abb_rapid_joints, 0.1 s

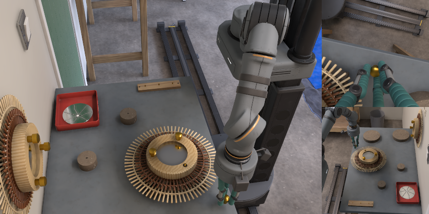R joints -77 13 51 88 -12 47 -3, 282 536 42, 0 0 -100, -82 57 0, 20. Torso joints 780. Camera 544 1011 886, -12 -71 -69, -99 16 0
MoveAbsJ [-76.8,12.6,51.0,88.2,-12.5,47.2,-3.1], vmax, fine, tool0;
g_MoveTo 19.9;
Set_torso [779.6];

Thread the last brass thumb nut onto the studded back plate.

MoveAbsJ [-73.2,8.3,46.2,89.0,-13.7,51.9,-21.9], vmax, fine, tool0;
g_MoveTo 12.3;
